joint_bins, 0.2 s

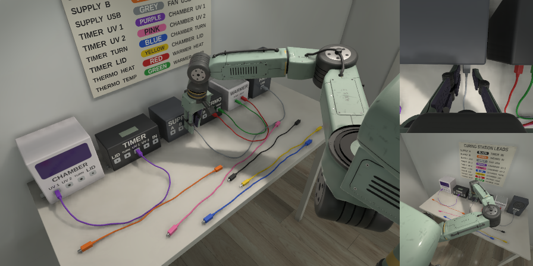R joints 58 103 -94 101 93 -75 44, 783 -64 56, 21 -1 -98, 1 -100 1, 26. Torso joints 592. Base. Camera 156 394 647, 61 -48 -63, -63 -77 -3

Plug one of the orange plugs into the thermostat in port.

129 130 132 128 131 125 127 55 128 128 128 128
